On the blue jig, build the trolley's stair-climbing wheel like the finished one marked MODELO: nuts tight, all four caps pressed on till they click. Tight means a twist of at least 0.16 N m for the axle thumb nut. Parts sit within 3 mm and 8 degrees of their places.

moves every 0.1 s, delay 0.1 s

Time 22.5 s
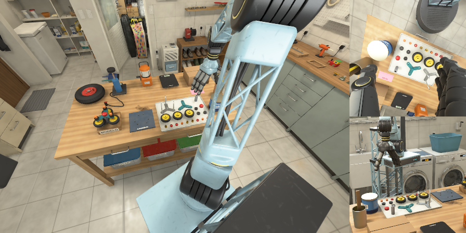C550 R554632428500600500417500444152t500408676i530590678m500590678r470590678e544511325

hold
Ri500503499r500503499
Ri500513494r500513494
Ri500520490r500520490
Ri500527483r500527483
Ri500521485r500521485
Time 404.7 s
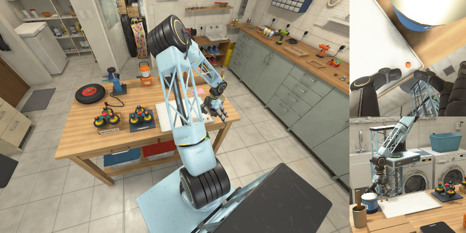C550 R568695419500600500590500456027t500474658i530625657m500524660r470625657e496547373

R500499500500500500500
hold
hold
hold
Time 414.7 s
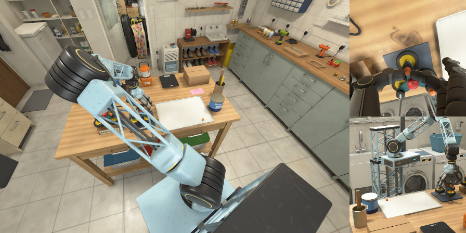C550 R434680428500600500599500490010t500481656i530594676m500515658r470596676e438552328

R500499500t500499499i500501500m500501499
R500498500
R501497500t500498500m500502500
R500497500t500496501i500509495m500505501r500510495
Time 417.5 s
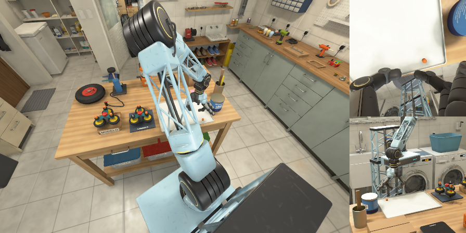C550 R546685418500600499599500490028t500473657i530624658m500524660r470622659e487536359

R535519497e522511523
R524522498e516512520
R512520499e510511515
R504512499e504506508
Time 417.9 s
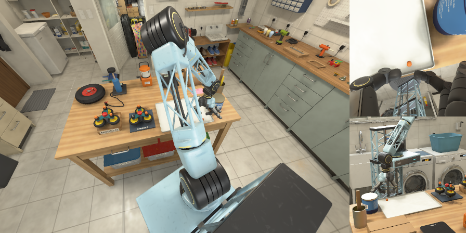C550 R557694417500600499599500490028t500473657i530624658m500524660r470622659e494541367

R501504500501500500500e501502502
R500500500
hold
hold
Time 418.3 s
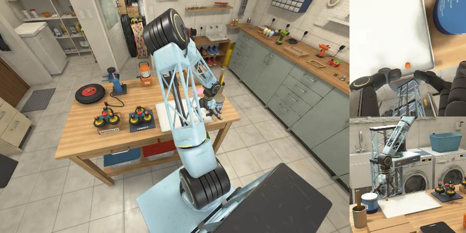C550 R558695417500600500599500490028t500473657i530624658m500524660r470622659e495541368

hold
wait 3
R501508498
R501516496
R501519497
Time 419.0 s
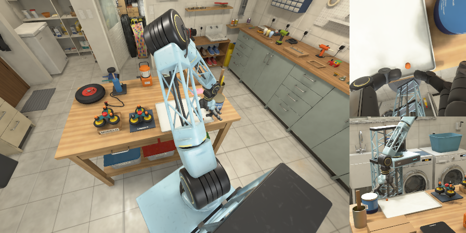C550 R558698416500600500599500490028t500473657i530624658m500524660r470622659e496543370

R500518499
R500515500
R500511500
R500506499
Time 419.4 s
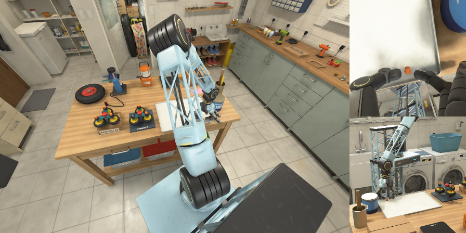C550 R558705416500600500599500490028t500473657i530624658m500524660r470622659e497546373

hold
R500500500
hold
Rt500502500m500499500r500503498
Rt500505500m500496500
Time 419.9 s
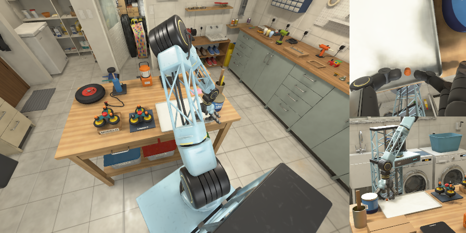C550 R558705416500600500599500490027t500474657i530624658m500524660r470623659e497546374

hold
Rm500496500
Rt500503500m500496500
Rm500496500
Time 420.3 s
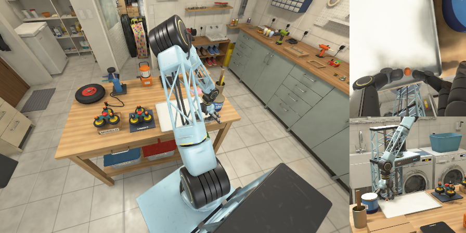C550 R558705416500600500599500490018t500478658i530624658m500520660r470624657e497546374

Rt500503500m500496500
Rt500503500m500496500
Rt500504500m500496500
Rt500499500m500499500
Rt500501499i500499501m500497499r500498502
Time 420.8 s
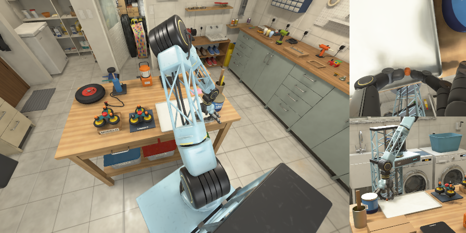C550 R558705416500600500599500490012t500481658i530624658m500516660r470625657e497546374

Rt500501498i500496503m500496497r500494505
Rt500503498i500494505m500495497r500493506
R500498500i500495504m500495498r500492506
R500496500t500503499i500493506m500496499r500492506
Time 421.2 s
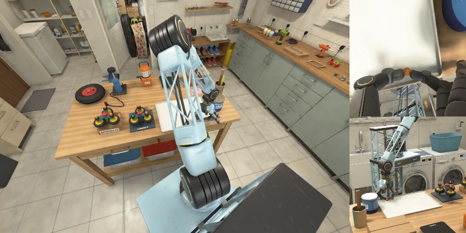C550 R558705416500600500599500490009t500481657i530619662m500514659r470618663e497546373

R500495500i500493505r500492506
R500493500t500503499i500496503r500493505
R500486500i500500499m500496499
R499476500t500503499
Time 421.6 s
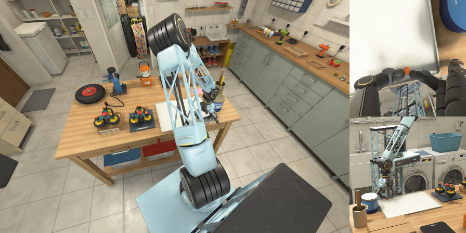C550 R558701416500600500599500490009t500481657i530610669m500514659r470609669e497544371

R495463499
R490454498500499500500e484477470
R481452498499498500500e480476465
R472454498499498500500e479477461
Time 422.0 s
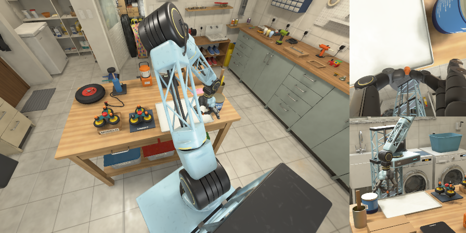C550 R553683415500600500600500491009t500481658i530610669m500514660r470609669e491534359

R462462498499497500500
R454471496500496500500
R448481496500496500500
R446488496499496500500
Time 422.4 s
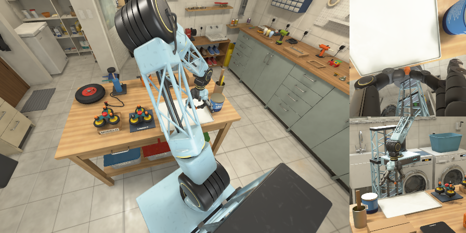C550 R535670414500600501600500496009t500481658i530610669m500514660r470609669e482526342

R445495496499496500500
R444499496499495500500
R444500495500495500500e479501480
R445500495500496501500e479501480
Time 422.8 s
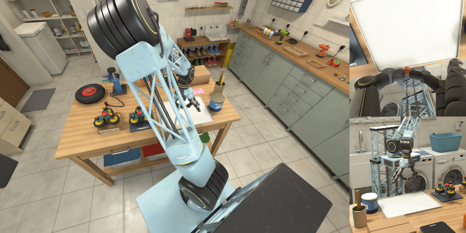C550 R510668412501600500600499502009t500481658i530610669m500514660r470609669e472525331

R445501495500496501500
R445501495500495501500
R445501495500495501500
R445500495500496500500
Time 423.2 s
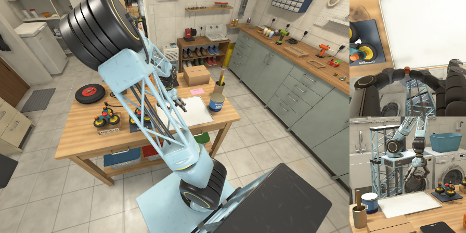C550 R486669410501600500600499509009t500481658i530610669m500514660r470609669e464526323

R445500496500496500500
R445501495500496501500e480508486
R446500496500496501500
R446500496500496501500
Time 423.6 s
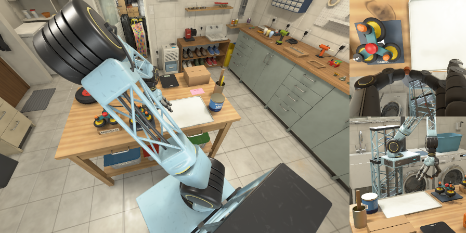C550 R462669408501600500599499515009t500481658i530610669m500514660r470609669e455530316

R447501495500496501500
R449501495500496501500
R451501496500496500500
R455501497500496500500
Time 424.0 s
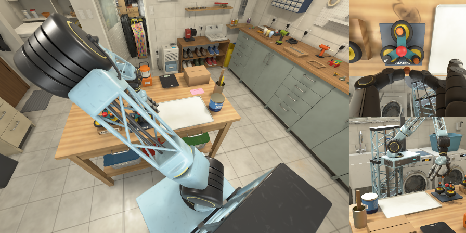C550 R440669407501600500598499521009t500481658i530610669m500514660r470609669e448534312

R463501497500497501500
R474501498500498501500i500505496m500495497
R487501499
hold
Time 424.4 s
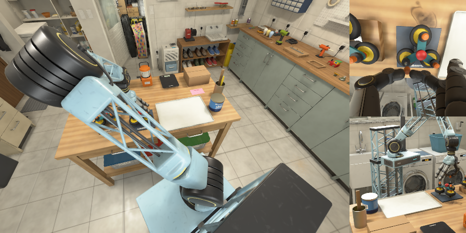C550 R428670406501600500597499524009t500481658i530610669m500514660r470608669e444537310

hold
hold
hold
hold
hold
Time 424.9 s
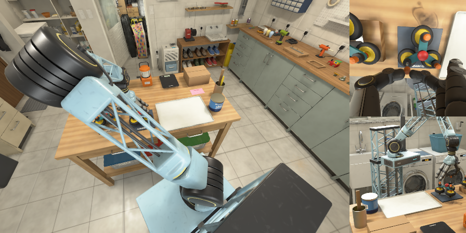C550 R428670406501600500597499524009t500481658i530610669m500513660r470608669e444537310

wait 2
R500508499e496505501
R501516498e493508503
R501517498e494507504
R500513499e496505504
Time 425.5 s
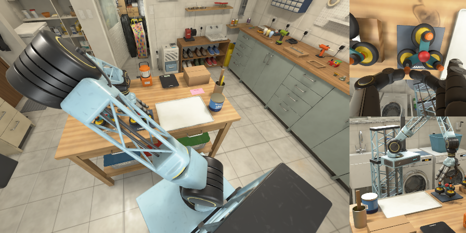C550 R428675405501600500597499524009t500481658i530610669m500513660r470608669e442539311

R501511500e496505504
R501510501e497505504
Re498503502
R500501500
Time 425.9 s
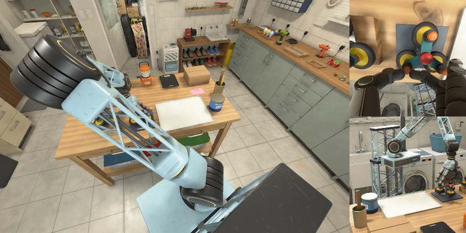C550 R428679405501600500597499524009t500481658i530610669m500513660r470608669e441541312

hold
hold
Ri500506495m500495498
R500501499t500504499i500508494r500503498
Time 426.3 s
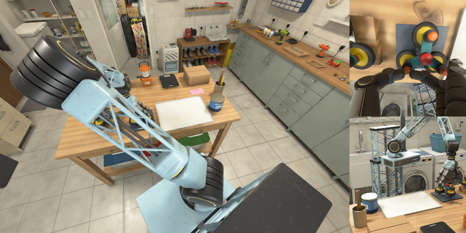C550 R428679405501600500597499524009t500481658i530610669m500513660r470608669e440541312

R500502500r500505497
R500503500i500508494r500505496
R500505500t500503499i500506495r500504497
R500507500i500505496
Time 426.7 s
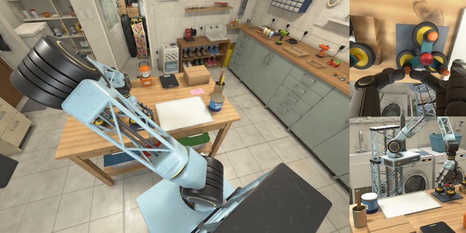C550 R428679405500600500597500524009t500482657i530616665m500514660r470613666e440541313

R500509500
R501510500
R501511500
R501512500
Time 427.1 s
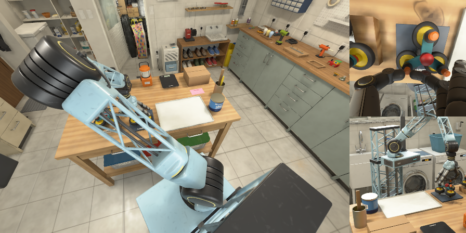C550 R427680406500600500597500524009t500482656i530618663m500514658r470615665e440541313

R500514500
R500515500
R501515500
hold
hold
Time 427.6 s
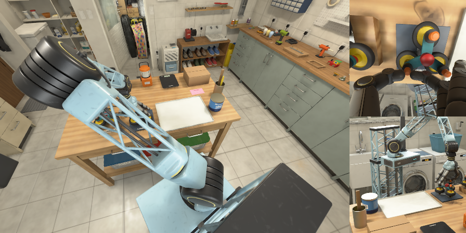C550 R427680406500600501597500524010t500482655i530618663m500515657r470615665e440542314

R501516500
R501517500
hold
R501516500
hold
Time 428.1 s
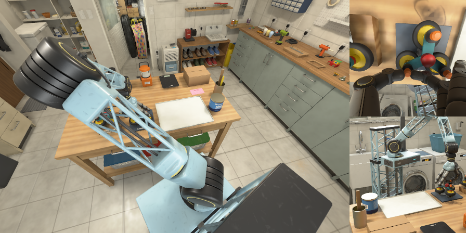C550 R428683405500600500597500524011t500481656i530618663m500515658r470615665e440543314

hold
R501504500t500502500i500501499m500496500
R501501500t500500499i500501500m500499500
R501501500t500499500m500500499
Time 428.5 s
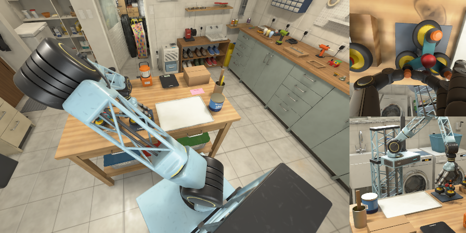C550 R428682405500600500597500524011t500480656i530617663m500515659r470615665e440543314

Rm500501499
R500501500t500499500i500501500
Rt500499500i500499501m500501500
Rt500494500i500500501m500505500
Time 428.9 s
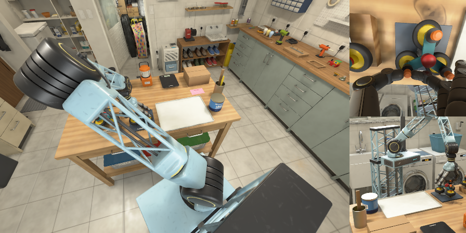C550 R428683405501600500597499524015t500479656i530618663m500517658r470615665e439543314

Rt500489501i500503498m500512501r500505496
Rt500487501i500506495m500514501r500507494
Rt500485502i500506495m500513501r500508494
Rt500488507i500504497m500511506r500506496
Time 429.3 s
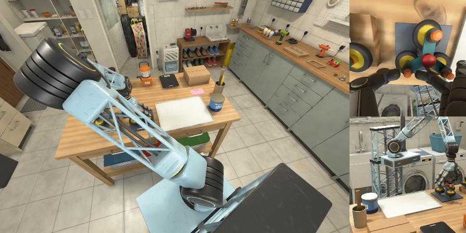C550 R428683405501600500597499524040t500467657i530623659m500530659r470621660e439543314

R500498500t500489512m500509510
R500488500t500491515i500501499m500511515r500501499
R501476500t500494511i500501499m500505510
R501464500m500505507
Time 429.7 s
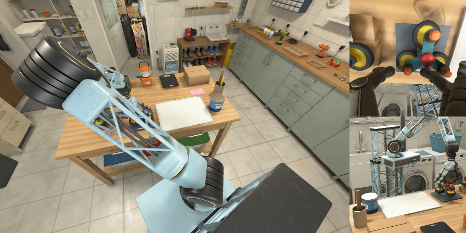C550 R428678405501600500597499524066t500454672i530624658m500544674r470623658e441540312

R500456501t500497503r500502498
R501453504t500500501e514484488
R502455508t500501499e512487492
R505462518e510493503
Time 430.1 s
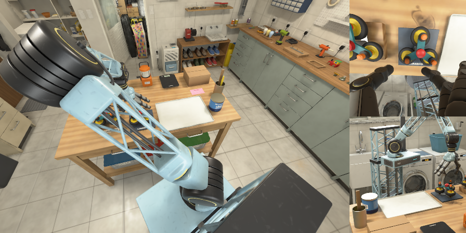C550 R428658407500600500597500524071t500452675i530624657m500546677r470623659e448533307

R508470529t500501499r500503497e506499514
R511480536e502505523
R512488539e499509528
R510493533e499510525
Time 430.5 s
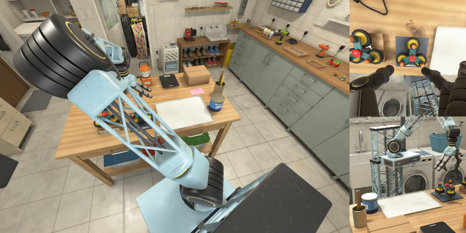C550 R433648421501600500597499524070t500453675i530624657m500546677r470622659e449534315

R507496524e500508518
R504497512e500504509
R502499504
hold
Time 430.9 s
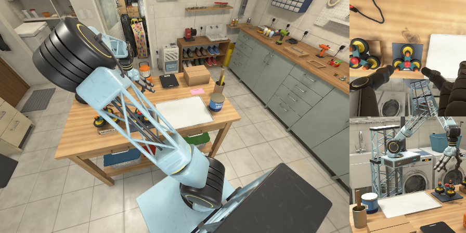C550 R435647427501600500597499524070t500453675i530624657m500546677r470622659e449536320

hold
hold
hold
hold
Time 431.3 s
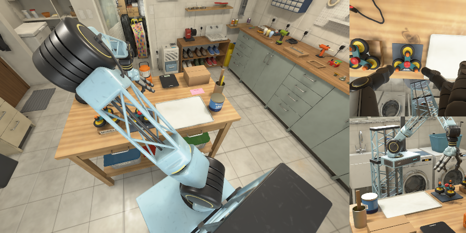C550 R435647427501600500597499524070t500453675i530624657m500546677r470622659e449536320

hold
hold
hold
hold
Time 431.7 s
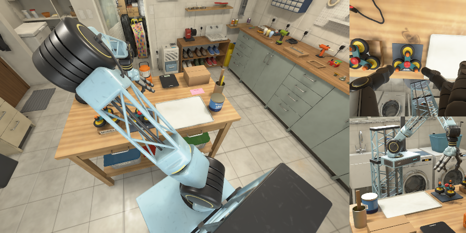C550 R435647427501600500597499524070t500453675i530624657m500546677r470622659e449536320

done
